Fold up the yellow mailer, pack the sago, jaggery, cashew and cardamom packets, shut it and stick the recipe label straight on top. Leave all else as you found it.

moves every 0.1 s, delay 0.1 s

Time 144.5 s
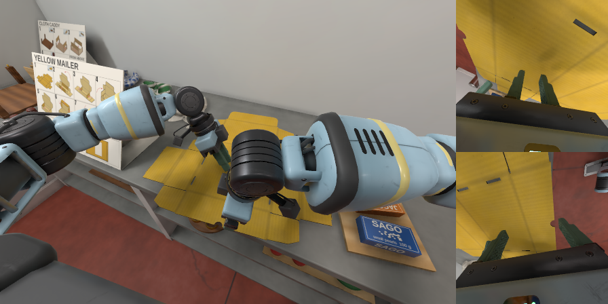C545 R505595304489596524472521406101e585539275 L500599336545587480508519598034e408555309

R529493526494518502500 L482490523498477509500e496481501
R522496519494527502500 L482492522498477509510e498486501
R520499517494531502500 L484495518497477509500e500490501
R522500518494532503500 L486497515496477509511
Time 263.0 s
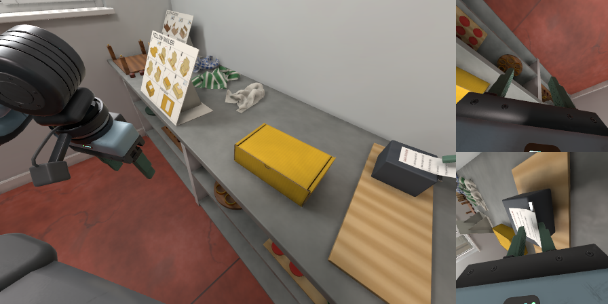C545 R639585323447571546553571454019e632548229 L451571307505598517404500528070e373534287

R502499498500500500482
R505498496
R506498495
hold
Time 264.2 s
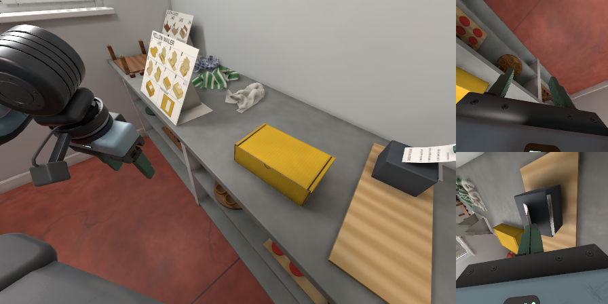C545 R637573325453578541559563449000e631541233 L451571307505598517404500528070e373534287

R489469509494500493500e488475519
R492470507495500494500e487478518
R495481504e492487512
R498493501499500499500e497495505
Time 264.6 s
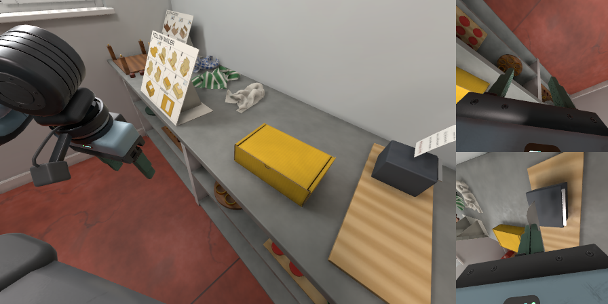C545 R633560329462586534565551443000e626531241 L451571308505598517404500528070e373534287

Re500500501
hold
R498499501500501500500
R486501502498508497500
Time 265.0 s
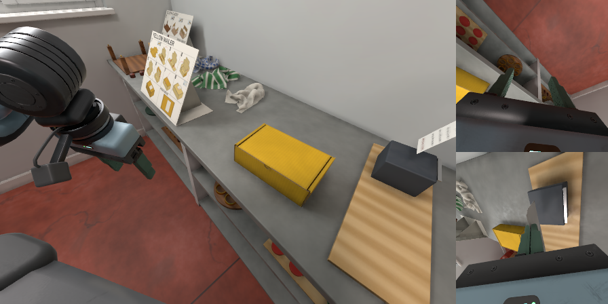C545 R632558329462587533565550443000e625530242 L451572307505598517404500528070e373534287

R472502504496515494500
R464501504495518493500e506495489
R457501504493522492500e499487498
R450501504492526491500
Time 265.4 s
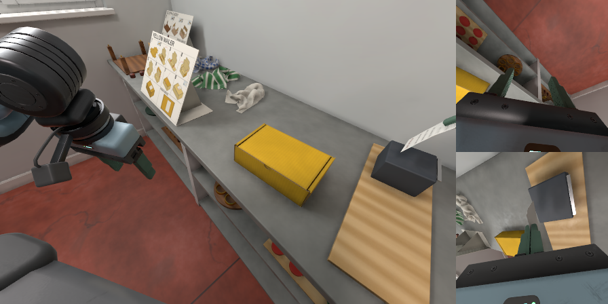C545 R622559331475591534557542429000e627530238 L451572308505598517404500528070e373534287

R445502504491528490500
R444501505492530489500
R443504505494530490500e469480533
R444505505497529491500
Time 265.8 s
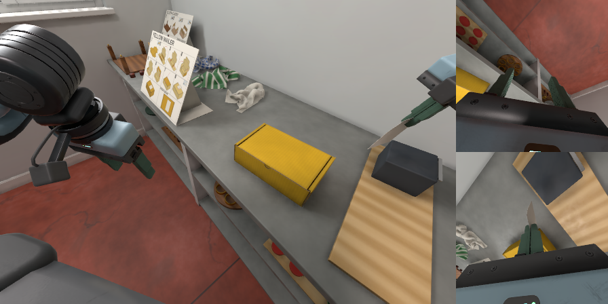C545 R600559333503596528528526408000e621522245 L451571307505598517404500528070e373534287

R446506506506527493500
R446507508517524495500
R447508509523522497500
R448509509525522497500e473494519
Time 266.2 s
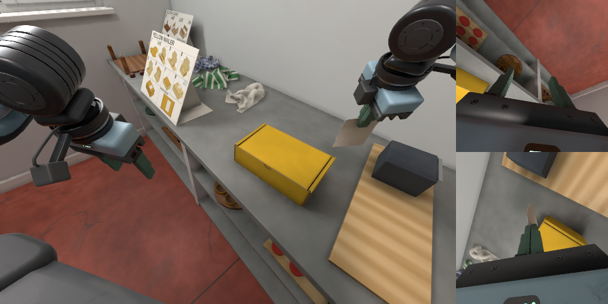C545 R579561335523593528497530405000e609517256 L451571307505598517404500528070e373534287

R449510509526522497500
R448509509526522497500
R449509508525521497500
R450509507524521496500
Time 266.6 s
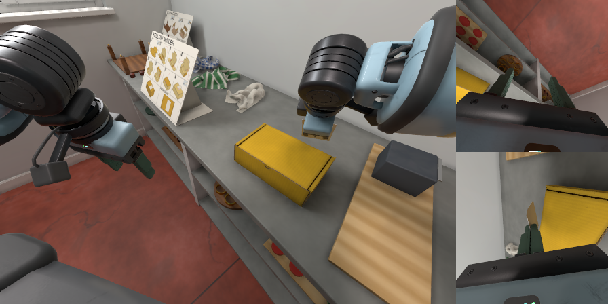C545 R553565339543573553469567432000e594516267 L451571307505598517404500528070e373534287

R465506504518515497500
R484503502508507499500
hold
hold
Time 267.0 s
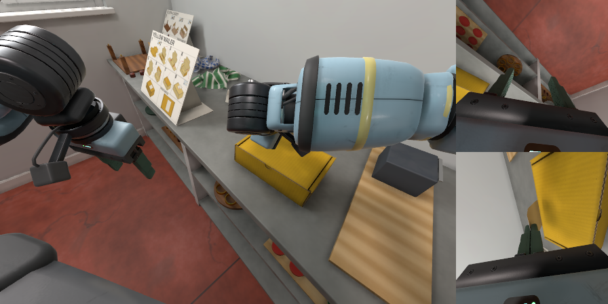C545 R538568341557557559460582459000e575520275 L451571307505598517404500528070e373534287

hold
hold
R501510500e500500500
R502520500e500508502
